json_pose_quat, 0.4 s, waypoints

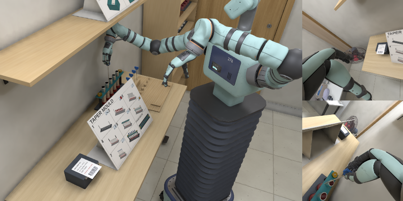R 458 -505 311, 2 2 -100, 79 61 3, 1, tips 12 33 105, 20 46 106, 6 48 105. L 440 113 551, 0 0 -100, -100 0 0, 81, tips 13 10 103, 18 -89 104, 3 -90 105. Base. Camera 949 743 1067, -43 -67 -61, -86 51 5
{"right": {"position": [0.458, -0.505, 0.311], "rotation": [0.007, 0.442, 0.897, 0.012], "gripper": 0.001, "thumb": [0.012, 0.033, 0.105], "index": [0.020, 0.046, 0.106], "middle": [0.006, 0.048, 0.105]}, "left": {"position": [0.440, 0.113, 0.551], "rotation": [0.000, -0.708, 0.707, 0.002], "gripper": 0.081, "thumb": [0.013, 0.010, 0.103], "index": [0.018, -0.089, 0.104], "middle": [0.003, -0.090, 0.105]}, "base": [0.000, 0.000, 0.000]}

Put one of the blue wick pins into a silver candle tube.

{"right": {"position": [0.494, -0.510, 0.302], "rotation": [0.018, 0.474, 0.880, 0.014], "gripper": 0.000, "thumb": [0.014, 0.046, 0.100], "index": [0.018, 0.039, 0.103], "middle": [0.005, 0.043, 0.103]}}
